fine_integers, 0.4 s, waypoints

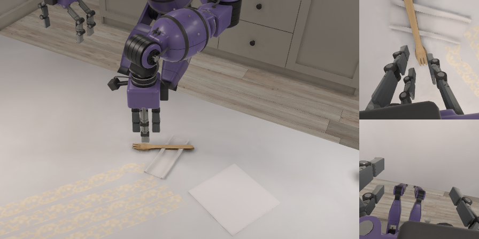R 583 -8 186, 0 0 -100, 0 -100 0, 128. L 736 350 59, -2 3 -100, 90 43 -1, 31. Camera 1571 793 862, -72 -30 -63, -43 90 6
58299,-843,18595,-31413,2,10,12793,73608,34958,5945,-16596,-26238,-243,3119

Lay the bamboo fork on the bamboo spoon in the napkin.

58256,-854,18633,-31407,12,0,12800,70013,34064,13589,-16764,-26493,-24,3119
